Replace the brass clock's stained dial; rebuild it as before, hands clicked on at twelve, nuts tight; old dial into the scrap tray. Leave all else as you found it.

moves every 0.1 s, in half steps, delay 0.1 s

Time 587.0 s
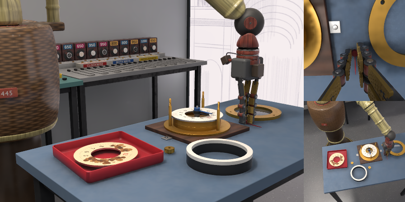C514 R566580522500600500576500565011e480448536

hold
R496498502500500500512
hold
hold
hold
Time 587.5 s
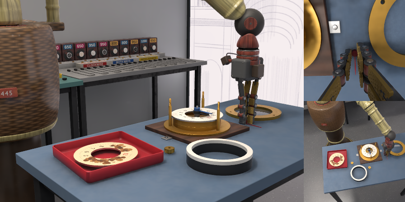C514 R566580522500600500576500565011e480449536

hold
R496498500
hold
hold
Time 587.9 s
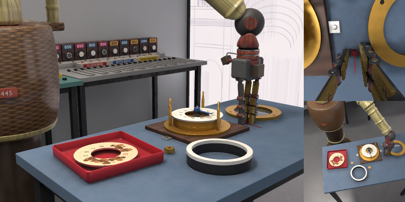C514 R566580522500600500576500565023e480449536

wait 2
R496486500
R496472500500500500507
R496446500
R493426499
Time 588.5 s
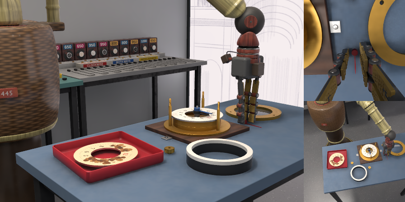C514 R566579522500600500576500565023e480447536

R487406498
R479400495
R464404488500502500500
R444420480
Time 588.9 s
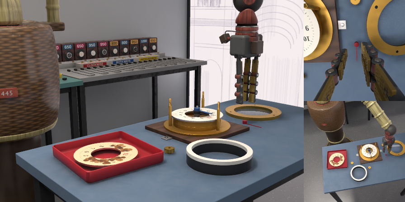C514 R564561521501600500576500565030e476431536

R424450473
R407478466
R400496463
R403500464
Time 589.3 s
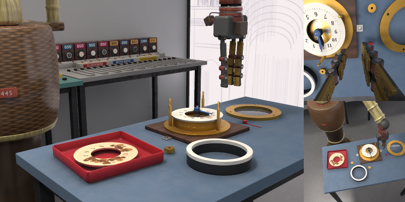C514 R552550517501600500576499565030e467414533

R409512467
R421526472
R450534484
R478534494
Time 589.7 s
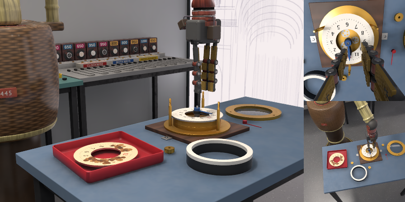C514 R531553509501600500576499565030e459407528

R494520501
R496506502
hold
hold
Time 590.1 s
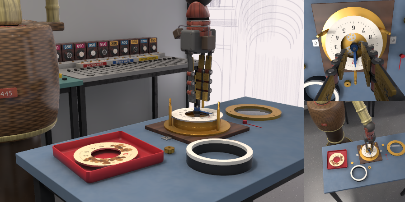C514 R529558508500600500576500565030e460409527

hold
hold
R498506501
R496514502
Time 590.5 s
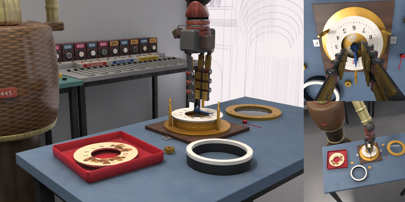C514 R528558508500600500576500565030e460409527

R496524502
R498526501500500500470
R496520502
R496510502
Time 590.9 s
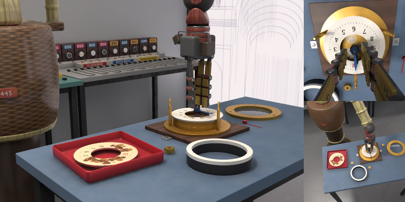C514 R528563508500600500576500565030e462413527

hold
hold
hold
hold
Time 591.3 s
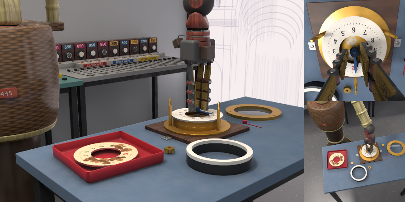C514 R528565508500600500576500565022e462414527

hold
hold
R498490501
R498482501
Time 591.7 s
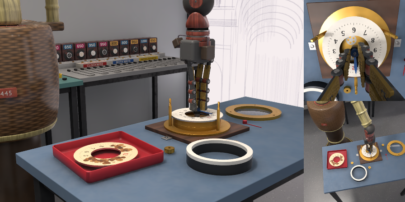C514 R528565508500600500576500565015e462414527

R498470501
R496454500
R491436500
R478434498
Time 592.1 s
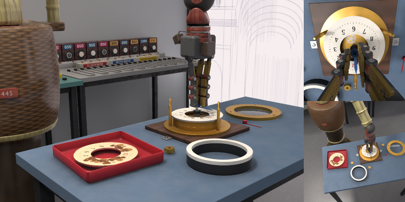C514 R528561508500600500576500565015e461411527

R450444491
R415466487
R394486485
R389492485
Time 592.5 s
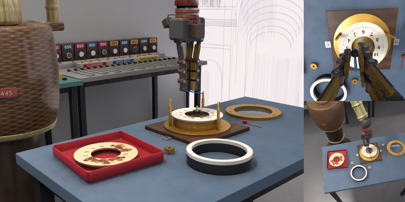C514 R518550506500600500576500565015e452400527

R389498485
R394506485
R407532487
R425562491
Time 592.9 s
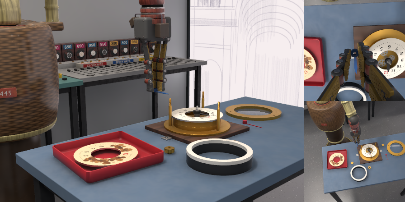C514 R498550503501600500576499565015e442392524

R446586493
R466594496
R481584499
R489566501
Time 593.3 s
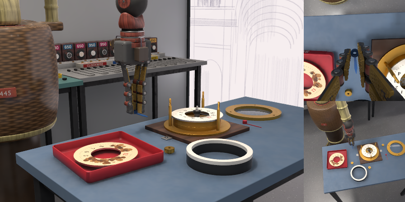C514 R484567501499600501576500565015e445402519

R496540500
R496524502
R498512501
R496506502
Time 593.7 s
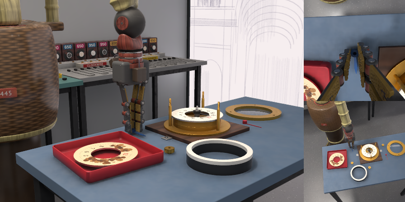C514 R483578501500600500576500565015e449410516

R498502501
hold
hold
R498498501499500498512
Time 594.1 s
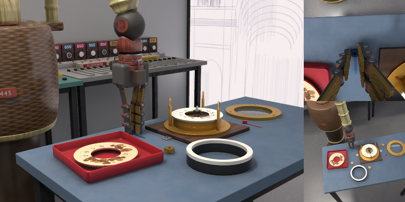C514 R482579501500600500576500565015e450411516

hold
hold
hold
R498498501
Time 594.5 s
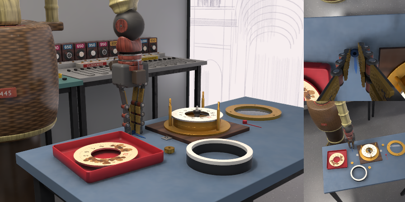C514 R483579501500600500576500565019e450411516

hold
hold
hold
R498488501
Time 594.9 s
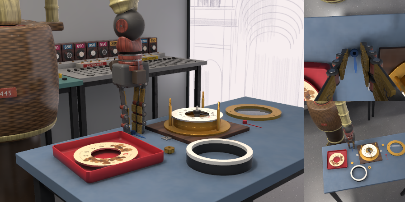C514 R483579501500600500576500565027e450411516

R498474501500500500507
R498448501
R501426502500498500500
R518410504500496500500
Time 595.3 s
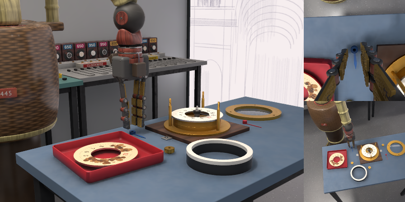C514 R483572501500600500576500565027e447407517

R533404507500496500500
R555410509500496500500
R568424513501496502500
R587452514501496502500
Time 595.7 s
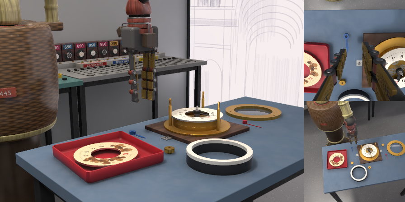C514 R490556502501600500574500567034e442394523

R599476515500496500500
R604492516500494500500
R603498517
R595510517501496497500
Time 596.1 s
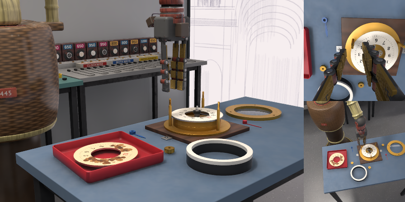C514 R510550505500600500572501569034e449397527

R581522515501496497500
R550532509501496497500
R521536505
R501522502
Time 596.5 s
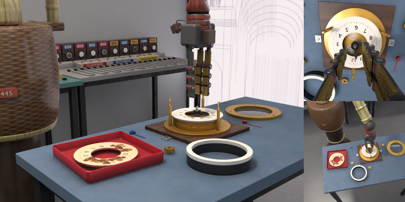C514 R528556508499600500570500572034e459407528

R494504501
R496494500499498498500
hold
R498498501500500500500
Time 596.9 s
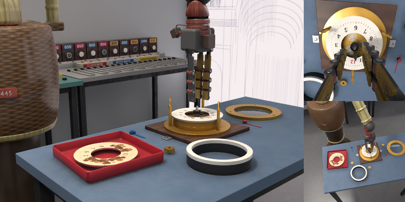C514 R528558508500600500569500572034e460409528

R498500501
R498508501
R496520500
R496530500
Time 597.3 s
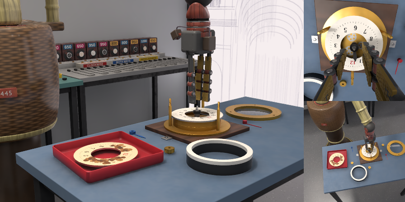C514 R528560508500600500569500572034e460410527

R496536502500500500467
R496528502
R496514502
R498502501
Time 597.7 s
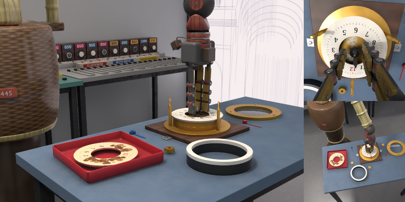C514 R528566508500600500569500572034e463415527

hold
hold
hold
hold
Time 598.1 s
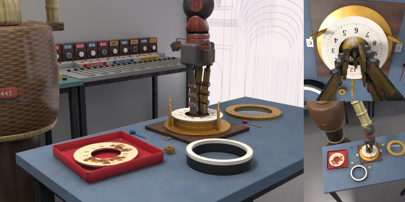C514 R528567508500600500569500572019e463416527

hold
R498490501
R498484501
R498476501
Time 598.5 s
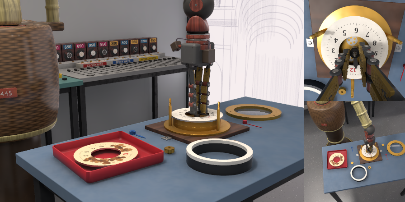C514 R528567508500600500569500572018e463416527

R498468501
hold
hold
R496500500
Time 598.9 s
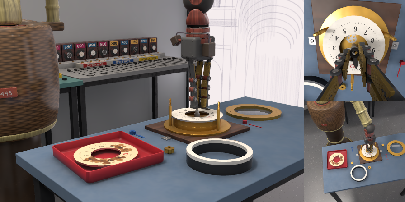C514 R528563508501600500569500572018e461413527

hold
hold
hold
hold
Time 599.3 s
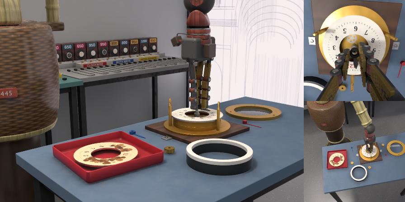C514 R529564508500600500569500572018e462413527

R495496503
R495496503
hold
hold
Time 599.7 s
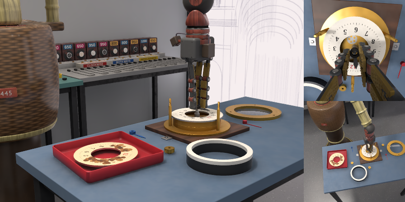C514 R528564508500600500569500572018e462413527

R497500499500508500500
R497504499500518500500
R496506502500520500500
R496504502499516498500
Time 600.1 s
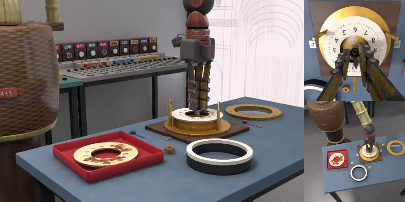C514 R528564508500600500574500568018e462414527

R496504502
R496502502500504500500
R496502502
R496500500500500500500
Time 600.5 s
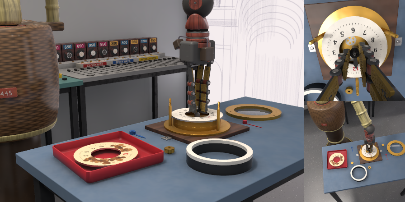C514 R528566508500600500579500562018e462415527

hold
hold
R496498502
R496502502500500500510
R496502502500500500508
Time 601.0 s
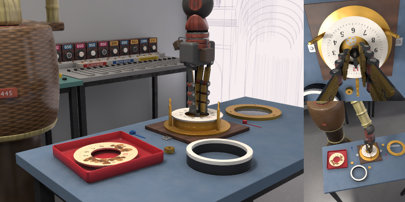C514 R528567508500600500579500562018e462415527

hold
hold
hold
hold
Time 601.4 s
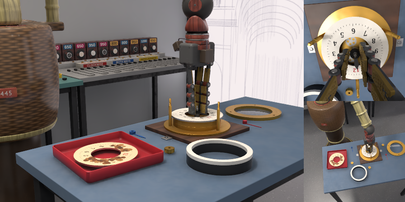C514 R528567508500600500579500562025e463416527

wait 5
R498496501
R500496500
hold
hold
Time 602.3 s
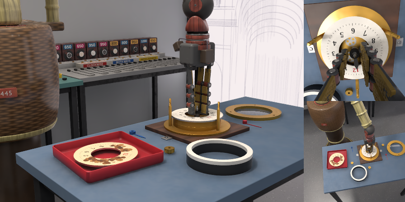C514 R528567508500600500579500562027e463416527

hold
R496486502
R498476501
R498480501
R496492502
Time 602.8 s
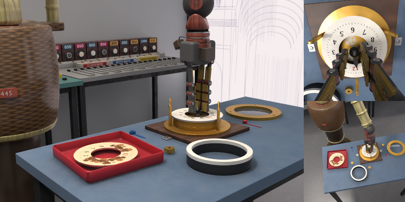C514 R528565508500600500579500562027e462414527

hold
hold
R496496502500500500485
hold
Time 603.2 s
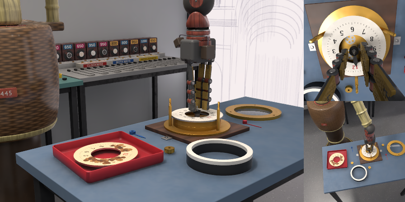C514 R528565508500600500579500562027e462414527

hold
hold
hold
hold
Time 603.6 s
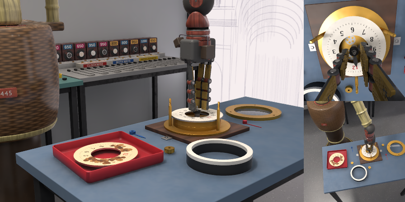C514 R528565508500600500579500562021e462414527

hold
hold
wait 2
R497500499
R497504499
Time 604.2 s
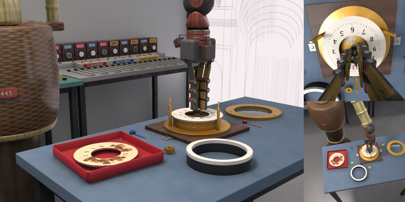C514 R528565508500600500579500562012e462414527

R496504502
R496504502
hold
hold
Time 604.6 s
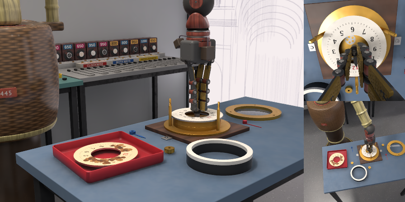C514 R528565508500600500579500562012e462415527

R496504502500506500500
R496504502500510500500
R496504502500508500500
hold
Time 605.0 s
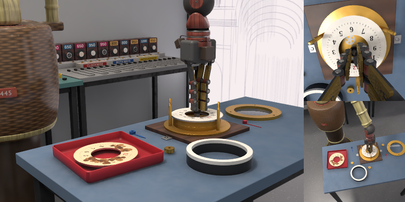C514 R529565508500600500581500558012e463415527

hold
R492510502
R490516503
R488524504
R487530505
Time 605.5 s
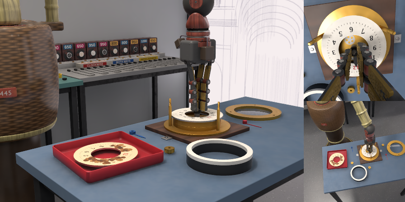C514 R528565508501600500582500558012e463415527

R487534505
R487536505
R490526503
R495516503
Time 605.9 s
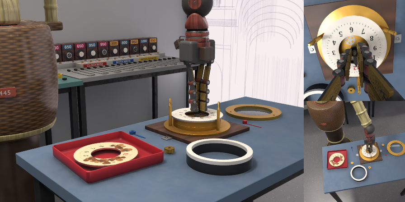C514 R528566508501600499582499558012e463416527

R496504502
R496494502500500500516
R496492502
hold
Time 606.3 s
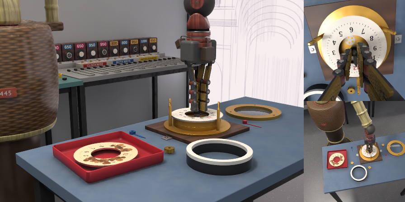C514 R528566508500600500582500558011e463415527

hold
hold
hold
hold
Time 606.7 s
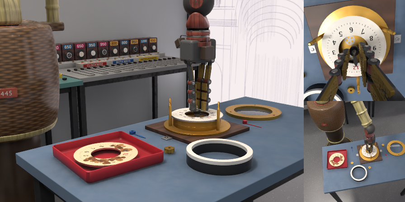C514 R528565508500600500582500558024e462414527

hold
hold
hold
R496504500
R496510500500500500473
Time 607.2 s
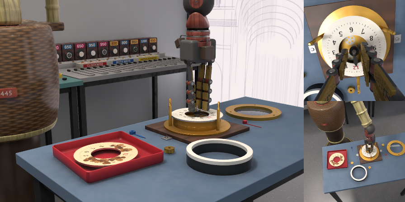C514 R528565508500600500582500558028e462414527

R496508500
hold
hold
hold
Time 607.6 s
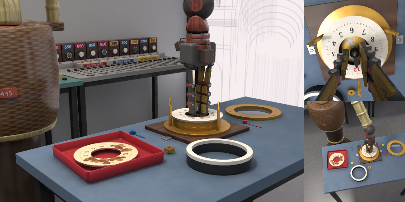C514 R528567508500600500582500558020e463416527

hold
hold
hold
hold
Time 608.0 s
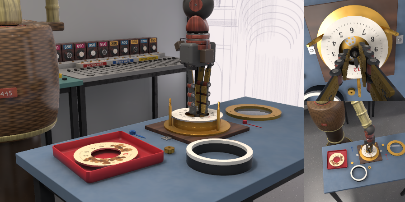C514 R528567508500600500582500558019e463416527

hold
R496494502
hold
hold
R496494502500500500510
R496496502500500500509
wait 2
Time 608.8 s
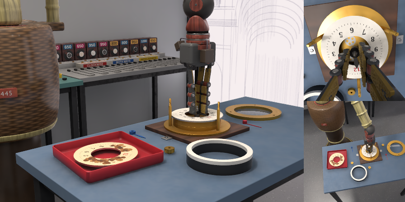C514 R528567508500600500582500558018e463416527

hold
hold
hold
hold
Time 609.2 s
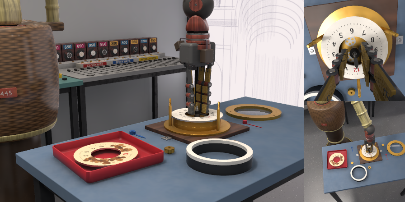C514 R528567508500600500582500558028e463416527

R498486501
R498472501
R496446502500500500503
R488428499500498500503
R463424495500496500503
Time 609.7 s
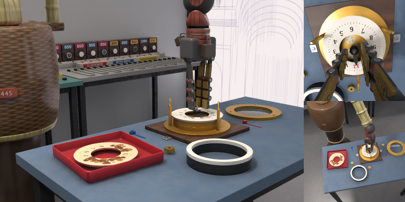C514 R528562508500600500582500558028e461412527

R432438491500494500503
R407464487500494500503
R394486485500496500500
R387500484501496502500
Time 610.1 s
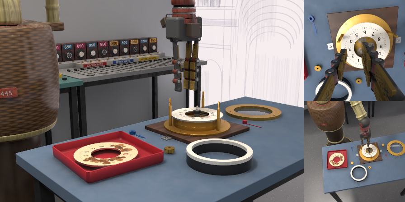C514 R516550506501600499580499561031e451399527

R391506484501494502500
R404528486
R415556489499496503500
R432578491499494503500
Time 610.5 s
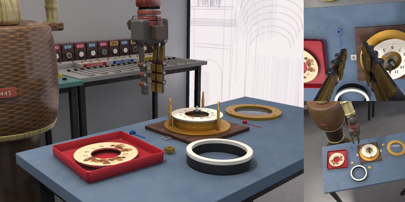C514 R494552502501600500578499563031e442393524

R451584493
R470570496500496500500
R484548500
R494522501
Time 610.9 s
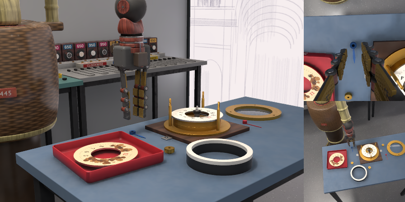C514 R483569501500600501575500566031e445403518

hold
R496496502
hold
R498498501
